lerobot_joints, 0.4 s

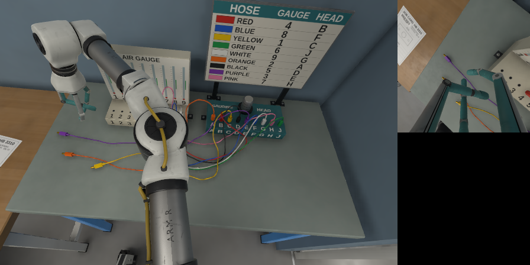R joints 102 -7 -88 41 -77 86 -52, 638 228 109, -3 24 -97, 17 -96 -24, 43, tips 0 53 154, 13 8 200, -13 8 199. Torso joints 262. Base. Camera 236 -191 692, 54 -1 -84, 7 -100 6
{"j1.pos": 102.4, "j2.pos": -6.6, "j3.pos": -87.9, "j4.pos": 41.2, "j5.pos": -77.1, "j6.pos": 86.1, "j7.pos": -51.8, "grip.pos": 25, "thumb_x.pos": 0.0, "thumb_y.pos": 53.5, "thumb_z.pos": 154.0, "index_x.pos": 13.3, "index_y.pos": 7.9, "index_z.pos": 199.8, "middle_x.pos": -13.0, "middle_y.pos": 7.9, "middle_z.pos": 199.4, "t1.pos": 261.9, "forward.pos": 0.0, "left.pos": 0.0, "turn_left.pos": 0.0}

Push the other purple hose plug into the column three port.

{"j1.pos": 93.0, "j2.pos": 2.5, "j3.pos": -85.4, "j4.pos": 59.3, "j5.pos": -79.9, "j6.pos": 65.6, "j7.pos": -32.4, "grip.pos": 25, "thumb_x.pos": 0.0, "thumb_y.pos": 53.6, "thumb_z.pos": 153.9, "index_x.pos": 13.3, "index_y.pos": 7.8, "index_z.pos": 199.8, "middle_x.pos": -12.9, "middle_y.pos": 7.9, "middle_z.pos": 199.5, "t1.pos": 262.0, "forward.pos": 0.0, "left.pos": 0.0, "turn_left.pos": 0.0}
